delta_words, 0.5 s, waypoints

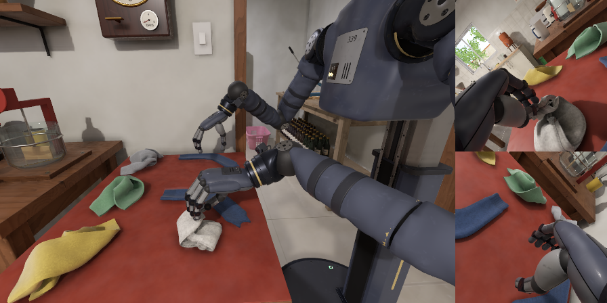R -66 252 717, 0 100 1, -98 0 -20, 66, tips 15 6 124, 21 87 125, 4 87 125, -12 88 121, -27 88 110. L -70 280 388, -50 87 -5, 86 50 8, 0, tips 16 -45 122, 22 -58 126, 4 -56 124, -12 -52 121, -28 -55 109. Base. Camera 1161, -1 35 94, 100 3 0

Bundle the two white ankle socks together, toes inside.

R right 0 open 1t500500500i500500500m500500500r500500500l499501500 L right 22 down 27 away 1 cw 4 tipleft 5 open 1t501491497i499509497m501503499r500500500l500500500
